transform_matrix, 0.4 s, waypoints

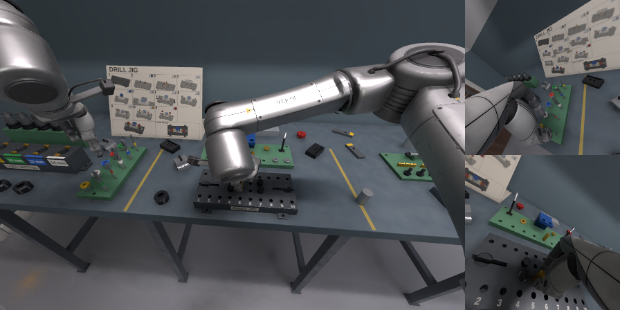R 483 13 58, 2 0 -100, 94 -33 2, 3, tips 16 37 134, 17 64 136, 7 49 68, -11 47 60. L 461 379 192, 0 0 -100, -71 -70 0, 15, tips 15 -28 134, 16 -73 135, 7 -47 80, -11 -43 71. Base. Head 5 40. Camera 139 10 464, 76 7 -65, 9 -100 0
right matrix: 0.334 0.942 0.025 0.483 0.943 -0.334 -0.003 0.013 0.005 0.025 -1.000 0.058; gripper: 0.003; thumb: 0.016 0.037 0.134; index: 0.017 0.064 0.136; middle: 0.007 0.049 0.068; ring: -0.011 0.047 0.060
left matrix: 0.704 -0.710 0.001 0.461 -0.710 -0.704 0.000 0.379 0.001 -0.001 -1.000 0.192; gripper: 0.015; thumb: 0.015 -0.028 0.134; index: 0.016 -0.073 0.135; middle: 0.007 -0.047 0.080; ring: -0.011 -0.043 0.071
base: 0.000 0.000 0.000
head: 0.086 0.699

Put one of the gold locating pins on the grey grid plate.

right matrix: 0.334 0.942 0.024 0.483 0.943 -0.334 -0.003 0.012 0.005 0.024 -1.000 0.058; gripper: 0.005; thumb: 0.016 0.035 0.134; index: 0.017 0.065 0.136
left matrix: 0.704 -0.710 0.001 0.461 -0.710 -0.704 -0.001 0.380 0.001 0.000 -1.000 0.192; index: 0.016 -0.072 0.135; middle: 0.007 -0.046 0.079
